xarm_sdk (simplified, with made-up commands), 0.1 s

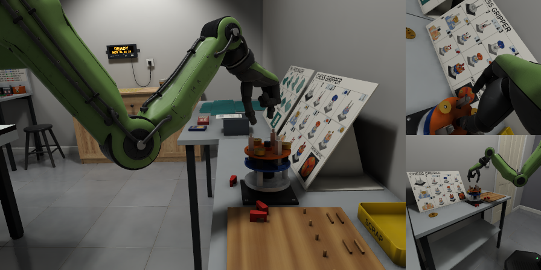R 572 -201 196, 6 -11 -99, 100 0 6, 28, tips 14 17 124, 15 77 125, 7 44 74, -10 40 66. Base. Camera 55 -676 352, 56 78 -27, 81 -59 -5
arm.set_servo_cartesian([571.9, -201.1, 195.6, 176.6, 6.3, 89.5])
arm.set_gripper_position(250)
arm.move_thumb(14.4, 16.8, 124.2)
arm.move_index(15.0, 76.6, 125.2)
arm.move_middle(6.5, 43.7, 74.2)
arm.move_ring(-9.9, 40.4, 66.1)
base.move(0.0, 0.0, 0.0)

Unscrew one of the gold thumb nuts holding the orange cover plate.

arm.set_servo_cartesian([581.1, -219.1, 196.3, 177.5, 2.4, 81.1])
arm.move_thumb(14.5, 16.8, 124.2)
arm.move_middle(6.6, 43.7, 74.3)
arm.move_ring(-9.9, 40.4, 66.2)
